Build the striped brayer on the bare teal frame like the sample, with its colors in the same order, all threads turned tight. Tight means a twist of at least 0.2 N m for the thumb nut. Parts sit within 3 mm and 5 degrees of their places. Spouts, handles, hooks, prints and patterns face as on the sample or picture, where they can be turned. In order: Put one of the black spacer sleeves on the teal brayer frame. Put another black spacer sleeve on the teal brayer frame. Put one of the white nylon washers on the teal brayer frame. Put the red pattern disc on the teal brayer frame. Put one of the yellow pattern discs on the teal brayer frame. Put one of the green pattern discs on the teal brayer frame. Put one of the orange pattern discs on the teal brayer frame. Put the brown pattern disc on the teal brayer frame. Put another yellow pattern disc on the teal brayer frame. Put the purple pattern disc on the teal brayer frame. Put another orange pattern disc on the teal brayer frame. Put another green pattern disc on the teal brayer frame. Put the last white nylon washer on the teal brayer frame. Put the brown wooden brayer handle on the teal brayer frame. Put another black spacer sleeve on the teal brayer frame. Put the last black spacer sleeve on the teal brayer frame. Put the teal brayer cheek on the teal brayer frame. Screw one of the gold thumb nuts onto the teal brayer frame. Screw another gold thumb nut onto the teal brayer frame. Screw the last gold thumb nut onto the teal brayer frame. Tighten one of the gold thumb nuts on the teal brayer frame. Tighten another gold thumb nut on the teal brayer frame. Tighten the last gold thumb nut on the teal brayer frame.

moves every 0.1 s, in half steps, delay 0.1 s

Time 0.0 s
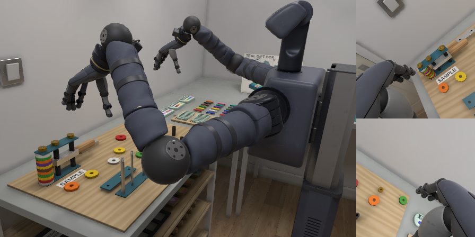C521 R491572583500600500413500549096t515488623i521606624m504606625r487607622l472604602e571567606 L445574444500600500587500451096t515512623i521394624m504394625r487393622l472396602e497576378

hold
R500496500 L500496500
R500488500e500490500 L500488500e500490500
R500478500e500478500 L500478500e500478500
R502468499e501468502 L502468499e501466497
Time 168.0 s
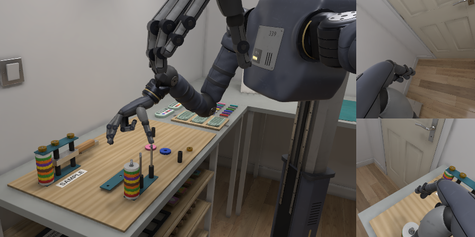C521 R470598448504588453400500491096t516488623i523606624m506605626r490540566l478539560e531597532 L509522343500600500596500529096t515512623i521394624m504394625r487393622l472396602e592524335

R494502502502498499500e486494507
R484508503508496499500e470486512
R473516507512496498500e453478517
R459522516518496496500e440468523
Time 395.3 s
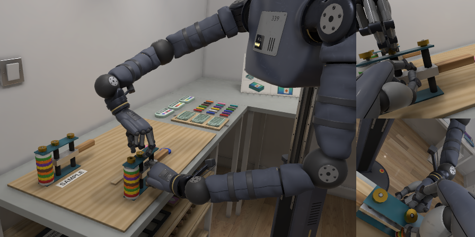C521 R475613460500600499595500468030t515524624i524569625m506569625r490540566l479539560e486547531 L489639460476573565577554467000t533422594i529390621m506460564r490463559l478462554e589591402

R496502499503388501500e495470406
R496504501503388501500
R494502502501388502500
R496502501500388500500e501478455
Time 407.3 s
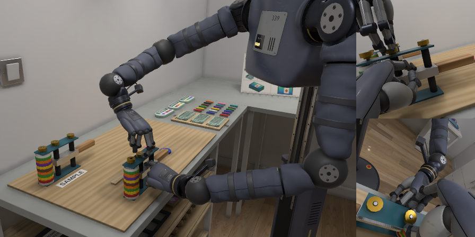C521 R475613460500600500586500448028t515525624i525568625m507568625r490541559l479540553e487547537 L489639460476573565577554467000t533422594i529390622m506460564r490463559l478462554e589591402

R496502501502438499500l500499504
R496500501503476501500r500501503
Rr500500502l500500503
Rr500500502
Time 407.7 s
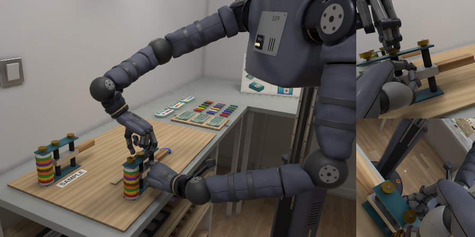C521 R475613460500600500600500493029t515525624i524568625m507569625r490540564l478539558e485545524 L489639460477573565577554467000t533422594i529389621m506460564r490463559l478462554e589591402

Rl501500501
Li494523505
R497506499t500505500i500496500m500496500
R496510501
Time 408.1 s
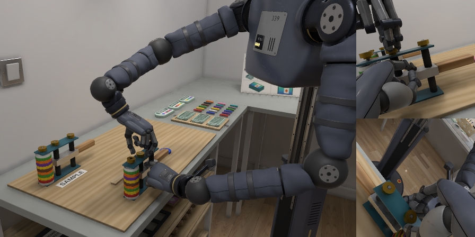C521 R475613460500600500600500493029t515525624i524568625m507569625r490540566l479539559e485545524 L489639460476573564577554467000t533422594i529390621m506460564r490463559l478462554e589591402

R497510503t500505500i500496500m500496500
R497506503500502500500t500505500i500496500m500496500
R496502501500512500500t500499500i500501500m500496501 Li494524504
R498502501499526498500t501504499i500499500m500499500e499498522
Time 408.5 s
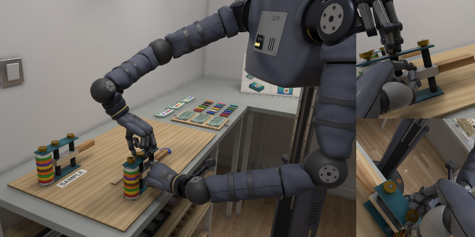C521 R475614460499600500600501492020t515529625i524565625m507564625r490540566l479539559e485546524 L489639460476573564577554467000t533422594i529390621m506460564r490463559l478462554e589591402

R496504501499548498500t501510497i499496499m500498498r500500498l500501498
R496502501500576500500t502516495i499493498m499495497r500500497l500500497
R498502501500596500500t503514496 Li494524505
R498500501500602500500i499493498m500493498r500500497l501500498e521508596 Li493525505
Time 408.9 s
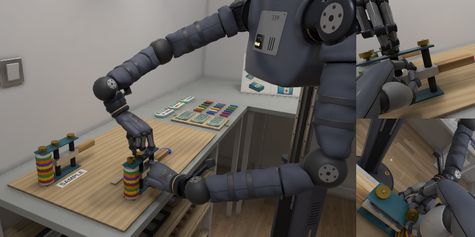C521 R475614460500600500591500459018t514531624i524564625m506564625r490540564l479539557e486547533 L489639460477573565577554467000t533422594i529390621m506460564r490463559l478462554e589590402

R498500501498602501500m500494498r500500497l501501498
R498502501498600501500l501501498
R498500501497598499500t503513496r500500497l500500498 Li494525505
R499500498497594499500e538524554
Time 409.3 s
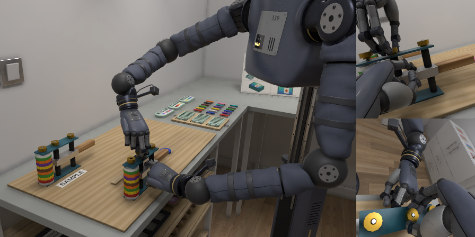C521 R475615461499600501540501408018t514531624i524564625m506563625r491540561l479540555e491548552 L489639460477573564577554467000t533422594i529390621m506460564r490463559l478462554e589591402

R501500497498590501500i499492498r500501497l500500498e559564536
R499500498498592501500e580592516
R497500499500594500500
R496500499500584500500t504514496i499494498r499501499l500501499 Li494526506
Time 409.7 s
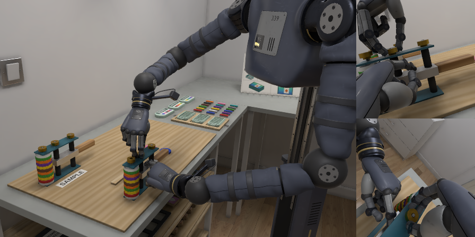C521 R475615461500600500474500403017t513531624i524563625m506563625r491541558l479540552e503559560 L489639460477573564577554467000t533422594i529390621m506460564r490463559l478462554e589591402

R495500498500566500500
R495500498500538500500 Li494525506
Rt508514496r500501499l500501499
hold
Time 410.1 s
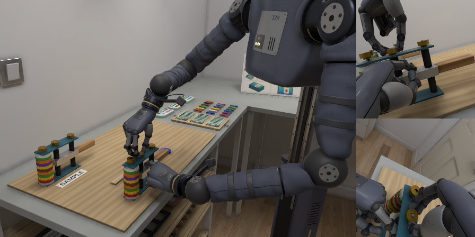C521 R475615461500600500433500426017t511531624i524563625m506563625r490541557l479541552e511568557 L489639460476573564577554467000t533422594i529390622m506460564r490463559l478462554e589590402

hold
R497500497500498500500t504507498i499497499m500498499 Li494525505
R497500497500494500500t499500500i500499500m500501500l500500501
R497496497502480499500t499499500i500501500m500502500
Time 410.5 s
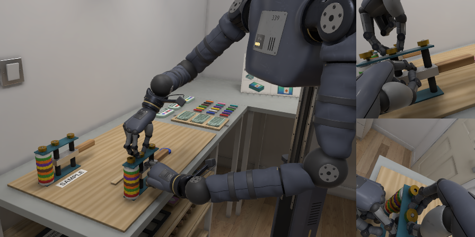C521 R475614461500600499433499426018t512530624i525564625m506563625r490542556l478542551e512569557 L489639460476573564577554467000t533422594i529390622m506460564r490463559l478462554e589590402

R497494497502464499500t500498500i500503500m500503500
R499498498502440499500t501497500i500504500m500504500
R498502501500420500500r500499500
R496502501500410500500t501498500r500499501l501499501e455454499
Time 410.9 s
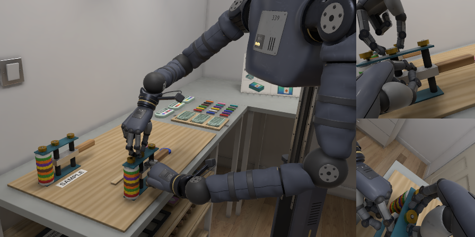C521 R476614460500600501461501408025t511527624i525567625m506566625r490542556l478542552e507563559 L489639460476573564577554467000t533422594i529390622m506460564r490463559l478462554e589590402

R496502501499414498500r500499502l500499501
R497500497499446498500m500502501l500499501
R497500497499478498500m500502501
Rm500501500r500500501l501500501
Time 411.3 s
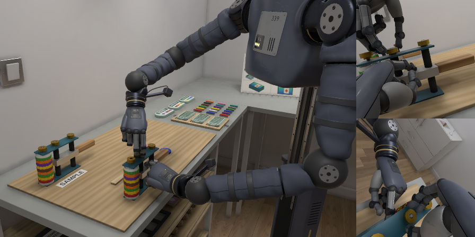C521 R475613460500600500509500400027t512526624i525568625m506568625r490541558l478540553e499556557 L489639460476573565577554467000t533422594i529390622m506460564r490463559l478462554e589591402

Rt501500500r500500502l501500501 Li494524504
Rt502499500l500500502
Rt502499500i499501500r500500502 Li494524504
Rt502499500r500500502l500500502
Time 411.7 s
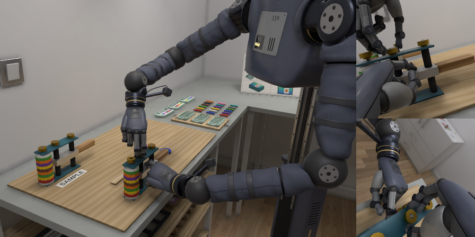C521 R475613460500600500510500401028t513525624i525568625m506568625r490541560l478540554e499556557 L489639460476573564577554467000t533422594i529390621m506460564r490463559l478462554e589591402

R496502501r500500502
Rr500500502l500500502 Li493525505
Rr500500502
R498502501r500500502l500500502
Rr500500502
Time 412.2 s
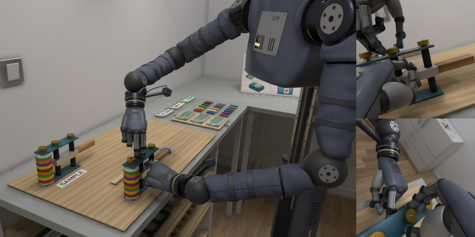C521 R475614461500600500510500401029t515525624i524569625m506568625r490541563l478540557e499556557 L489639460477573564577554467000t533422594i529390621m506460564r490463559l478462554e589591402

R500504500t500504500i500495500m500496500r500499503l501499502
R502506499
R502506499t500504500i500495500m500496500
R500504500500502500500t500503500i500495500m500501500
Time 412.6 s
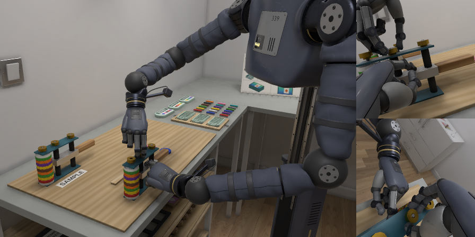C521 R476614461500600500510500401022t515528624i524565625m506565625r490540566l479539559e499556557 L489639460477573564577554467000t533422594i529390621m506460564r490463559l478462554e589591402

Rt500503500i500495500 Li494525506
Rt500499500i500499500m501500500
Rt501510497i499495498m500494498r500501498l500500499
Rt502518495i498491497m500490497r500500497l500500497
R496502499500502500500t503522493i498489496m499489496r500500497l501500497
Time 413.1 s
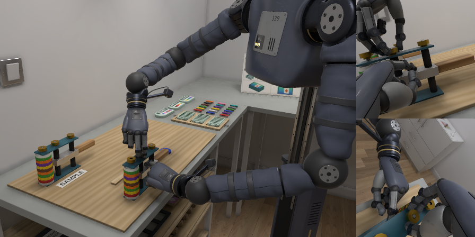C521 R476614461500600500509500400019t515530624i524562626m506565625r490540566l479539559e499556557 L489639460476573564577554467000t533422594i529390622m506460564r490463559l478462554e589591402

R496502499500506500500t503523491i498488495m499488495r500500497
R496500499500514500500r500500497l501501498
R496500499500524500500t503526489i498487495m500487494r500500497l500500498 Li494525505
R496500499500532500500t504529487i497486494m500485493r500500497l500500498
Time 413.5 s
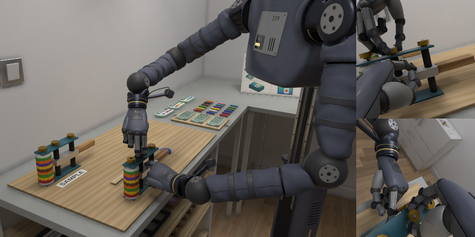C521 R476615461500600500504500400016t515532623i524561625m506564625r490540562l479540556e500557558 L489639460476573564577554467000t533422594i529390622m506460564r490463559l478462554e589591402

R496500499500536500500t505533485i497484494m499483492r500500497l500500498
R494500500500538500500t506532485l500501498
R494500500500538500500i497485494m499482492r500501498l500501498
R494502500500538500500t509532485
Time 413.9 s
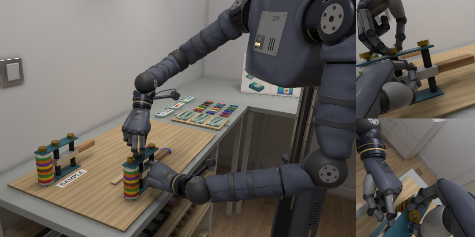C521 R476615461500600500480500402015t511532623i524559624m506565625r491540559l479540553e503559560 L489639460476573564577554467000t533422594i529390622m506460564r490463559l478462554e589591402

R494500500500538500500
R494500500500538500500t511531486r499501499l500501499
R492500501500538500500 Li494525504
R492500501500538500500t513532485r499501499
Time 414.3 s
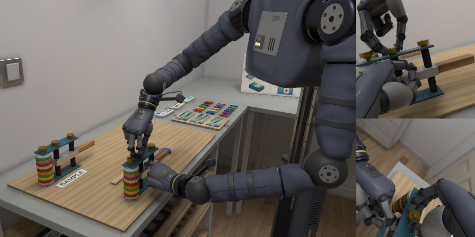C521 R476615460500600500455500411014t509533623i524559624m506565625r490541557l478541552e507564560 L489639460476573564577554467000t533422594i529390622m506460564r490463559l478462554e589591402

R492500501501538502500
R492500503503530501500
R492500503502516499500t515532485m499481491r500501499
Li494526505
